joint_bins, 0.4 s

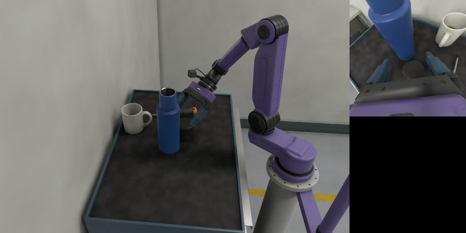R joints 37 13 3 140 62 61 44, 373 -134 112, 55 53 -64, 69 -73 -1, 94. Camera 324 672 759, 8 -77 -63, -100 -10 -1

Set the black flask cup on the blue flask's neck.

135 135 114 128 110 122 150 254
